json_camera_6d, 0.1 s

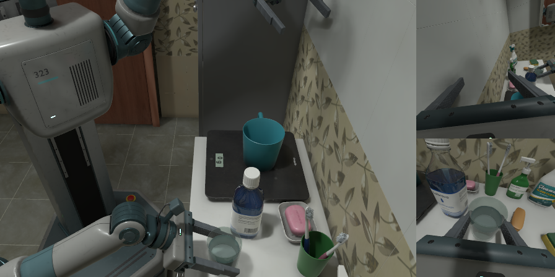R 53 274 803, 83 38 40, 6 66 -75, 76. L 251 -312 896, 43 80 -42, -90 38 -19, 128. Camera 786, 1 -75 -66
{"right": {"position": [0.053, 0.274, 0.803], "rotation": [0.550, -0.648, -0.527, 0.056, 0.658, -0.751], "gripper": 0.076}, "left": {"position": [0.251, -0.312, 0.896], "rotation": [-0.009, -0.465, -0.885, -0.904, 0.382, -0.192], "gripper": 0.128}}

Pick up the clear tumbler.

{"right": {"position": [0.052, 0.253, 0.784], "rotation": [0.549, -0.649, -0.527, 0.055, 0.657, -0.752], "gripper": 0.062}, "left": {"position": [0.250, -0.313, 0.896], "rotation": [-0.010, -0.466, -0.885, -0.904, 0.383, -0.192], "gripper": 0.128}}
